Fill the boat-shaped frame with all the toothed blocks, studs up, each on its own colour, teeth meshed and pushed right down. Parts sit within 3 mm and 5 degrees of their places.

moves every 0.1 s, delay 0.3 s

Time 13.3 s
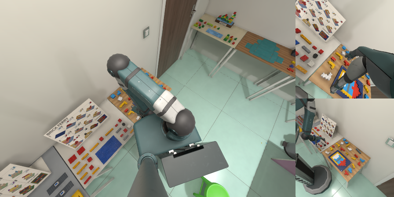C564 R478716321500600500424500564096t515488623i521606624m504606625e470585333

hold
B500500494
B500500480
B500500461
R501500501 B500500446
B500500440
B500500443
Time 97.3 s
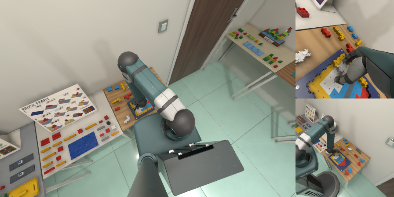C564 R471734346507599491435511575050t515513625i521579625m504580625e478591344

R517499540503507499500t500503499i500495499m500498499
R523501552504509499500t500503500m500499500
R525501558504509498500t500506499i500494499m500498500
R526501559504508498500t500499500i500501500m500501500
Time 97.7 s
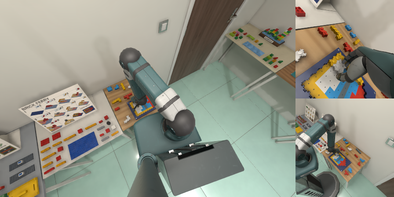C564 R474731352509599491438513578037t515520625i521573626m504572625e485588348

R527500560505507498500t500506499i500496500m500498500
R527501559505505498500t500499500i500502500m500501500
R527501559505504497500i500501500
R527500559505504497500m500501500
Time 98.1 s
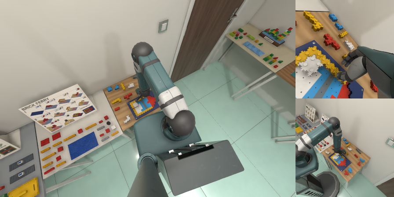C564 R484731376510599495449509585030t515524624i521569625m504570625e499588356

R527500559505503497500
R526501559505502497500
R526501559506502497500
R525501556506502497500
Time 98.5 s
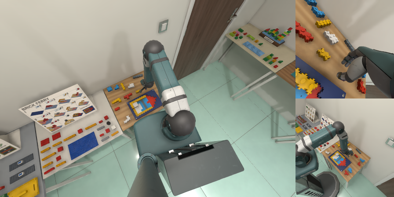C564 R495732401514599501455505589031t515524624i521570625m504571625e510592361

R520500545504501497500
R514500531503500498500
R508500516
hold
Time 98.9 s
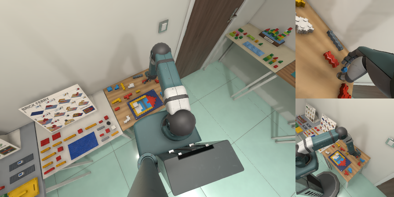C564 R505732425518598507457501590031t515524624i521570625m504571625e518599364

hold
hold
hold
hold
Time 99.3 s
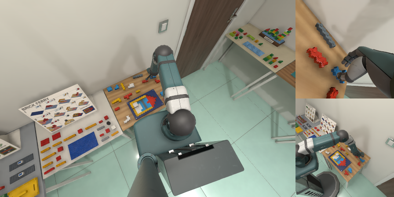C564 R508732431520598509457500590031t515524624i521570625m504571625e519600364

hold
R500508500
R500516500
R500519499500499500500
R499516499
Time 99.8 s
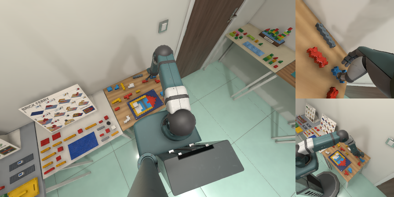C564 R508733431520598509457500590031t515524624i521570625m504571625e519602364

R499509499
hold
hold
R500500500500500500500t500504500i500496500m500495500
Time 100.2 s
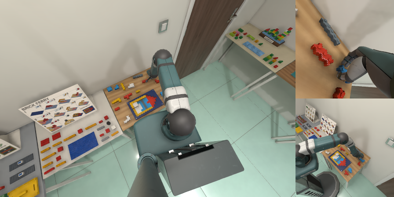C564 R508740431520598509457500590031t515524624i521570625m504571625e519608365

hold
hold
Rt500499500i500501500m501500500
Rt500502500i500499500m500499500
Rt499500500i499500500
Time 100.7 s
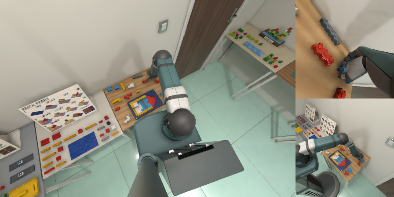C564 R508740431520598510457500590024t515527624i521567625m504566625e519608365

Rt500503500i500498500
Ri500498500m500499500
Rt500501500i501500500
Rt500502500i500499500m500499500
R500500500500498499500m500499500
R500501499501492494500i500498500
R499501499503484488500t500502500m500498500
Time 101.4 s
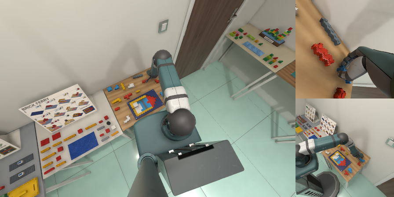C564 R508740431520598510457500590021t515529624i521566625m504565625e519608365

R497502497506476482500
R497503496508471478500t500503500i500498500
R498503495512471478500t500502500
R499503495516474480500i500499500
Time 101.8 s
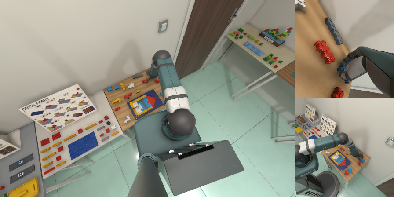C564 R508740431529594517443503582019t515530624i521565625m504564625e518608364

R500504495518479483500t500501500
R500503496518485487500
R500502498512491492500i499500500
hold
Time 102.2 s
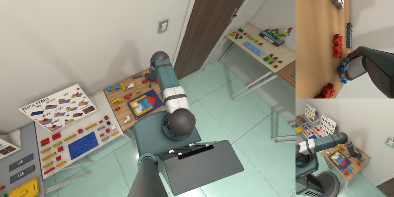C564 R508740430544576548418512555019t515530625i522564625m504564625e515611364

R501501500
Rt500501500
hold
hold
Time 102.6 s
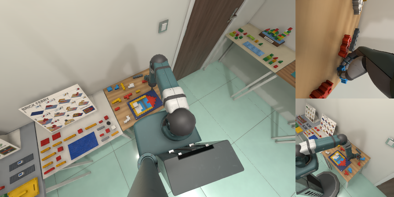C564 R507740430544564563413514548020t515529625i521564625m504564626e515614364

Rt500501500m500499500
Rt500501500m500500501
Rt500498500i500502500m500502500
Rt500496500i500505500m500504500
Rt500493500i500507500m500506499
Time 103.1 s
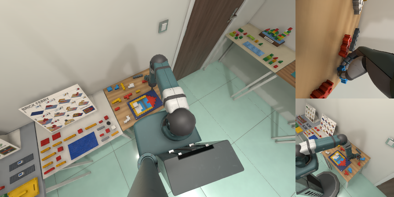C564 R508740430544564563413513548020t515529625i521564625m504564626e515615364

Rt500495499
Rt500498499i501505500m500502499
hold
R500496500
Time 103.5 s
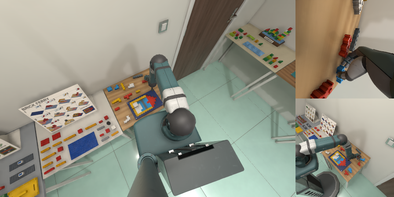C564 R508740430544564562413513548030t515524625i521569625m504569626e515615364

R500489500
R500484501i500499500
R500482501i500497500
R500486500
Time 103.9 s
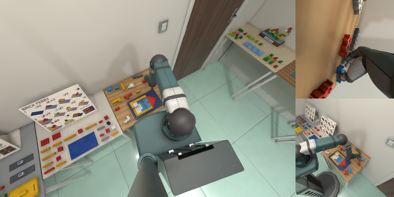C564 R508739430544564562413513548032t515523624i521572625m504570625e515612364

hold
hold
hold
R501498503492507506500t500488500i500513500m500513500
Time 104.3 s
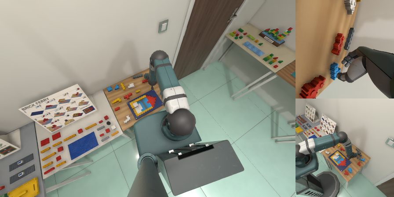C564 R507733430544564563413513548031t515523624i521570625m504570625e515607364

R501497505484514513500t500478500i500523500m500521500
R502496508478523519500m500520500
R503496510476531523500
R504496511479536525500
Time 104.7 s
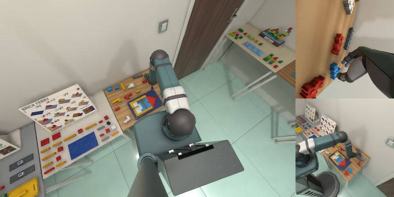C564 R508733431544571555416512552042t515518624i522576625m504576625e516604364

R504497510484538524500
R504498508489537523500
R505499507493535521500
R506499506496534521500
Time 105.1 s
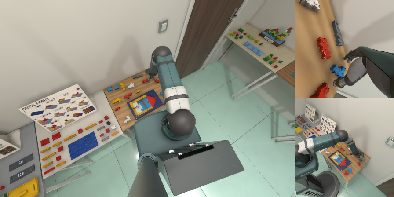C564 R509732433530595511443509582075t515502624i522592625m504592625e519602364

R506500504499534521500
R507500503503535522500
R507501503506535524500
R507502501509534526500
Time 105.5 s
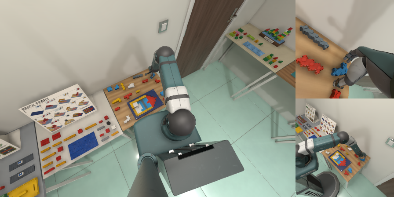C564 R509732435500600494489506599076t515501624i522592625m504592625e523603365

R506502500511531526500
R505502499510524522500
R504501499509516516500
R502501499505508508500
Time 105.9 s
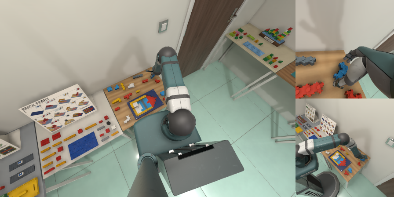C564 R511732436465593512537502593076t515501624i522592625m504592625e525605365

hold
R500500501
R500500500500500500500
R500500500
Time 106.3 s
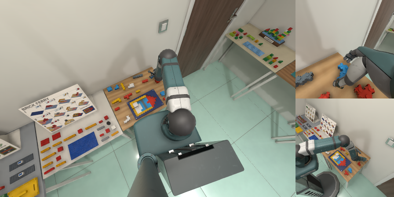C564 R512732437452583529554502584076t515501624i522592625m504592625e526608365

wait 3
R503507499504504504500
R505515498507507508500
R504519498505505506500
R502517499
